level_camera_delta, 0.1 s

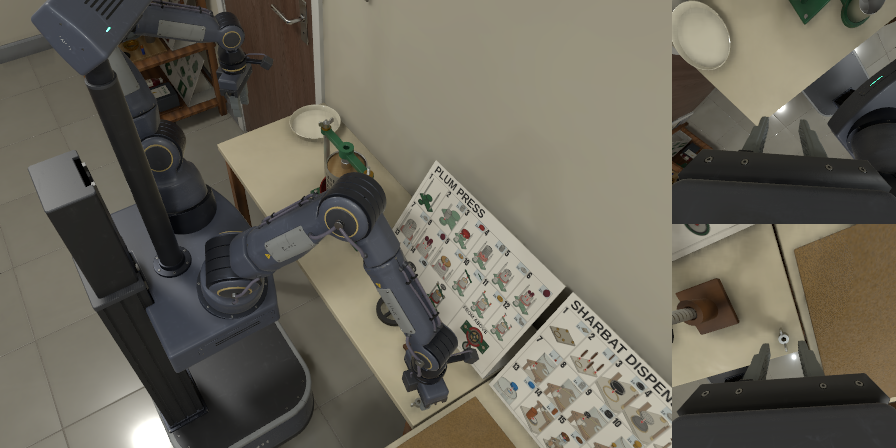R 171 1183 493, 0 100 0, 31 0 -95, 40. L -259 984 1205, 0 100 0, -24 0 -97, 43. Base. Camera 1236, -1 78 63, 100 1 0

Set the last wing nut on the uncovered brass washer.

R501505499500500500500 L500500500 B500500500
